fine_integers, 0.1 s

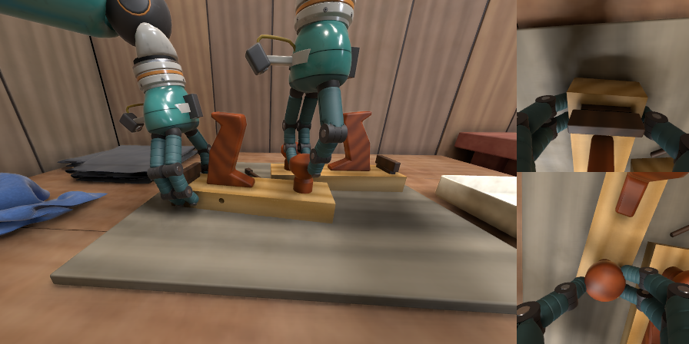R 418 -98 89, -1 2 -100, 100 8 -1, 32, tips 0 -24 145, 12 26 146, -12 24 146. L 466 65 36, -6 -20 -98, 96 -27 0, 62, tips 0 42 145, 12 -37 146, -12 -38 146. Base. Head -5 20. Camera 189 -9 156, 94 -9 -34, -10 -100 0
41777,-9810,8853,-21245,-22906,-110,3166,0,-2369,14475,1151,2595,14615,-1151,2419,14624,46629,6535,3552,23903,18192,-2534,6245,0,4204,14538,1151,-3730,14638,-1151,-3772,14611,0,0,0,-952,3466

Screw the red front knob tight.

41841,-9609,8908,-24394,-19417,-53,1690,0,208,13387,1151,509,13912,-1152,329,13911,46585,6433,3565,23841,18246,-2541,4803,0,1267,13860,1151,-1431,14144,-1152,-1372,14041,-15,-5,-1,-945,3465
